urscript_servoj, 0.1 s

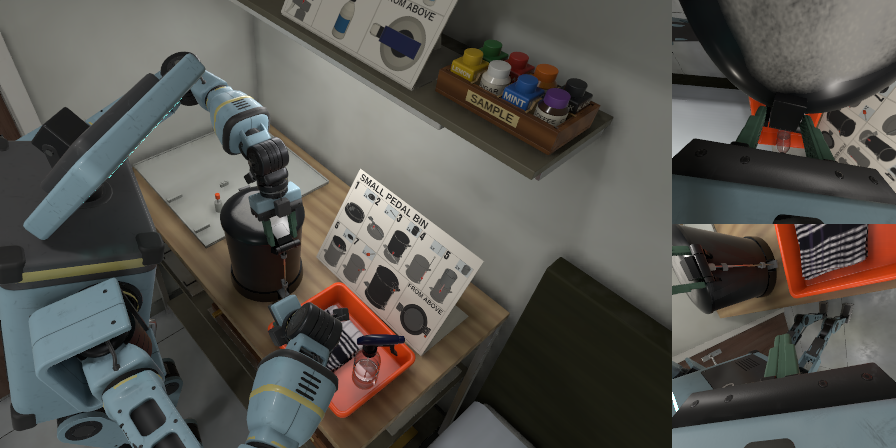R joints 114 84 -94 129 124 -67 31, 326 -251 254, -5 63 -77, 13 -76 -64, 0. L joints 128 17 -104 101 -70 64 173, 430 -26 254, 1 -26 -96, 100 7 0, 48. Torso joints 476. Base. Camera 123 -787 1137, 36 60 -72, 88 -47 5
servoj([1.9983, 1.4667, -1.6462, 2.2577, 2.1690, -1.1742, 0.5417]) # right
rq_move(255) # right
servoj([2.2264, 0.2964, -1.8207, 1.7601, -1.2146, 1.1130, 3.0133]) # left
rq_move(143) # left
set_torso([0.476])
set_base([0.000, 0.000, 0.0000])

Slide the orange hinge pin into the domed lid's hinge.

servoj([2.2247, 0.3002, -1.8185, 1.7622, -1.2147, 1.1090, 3.0124]) # left
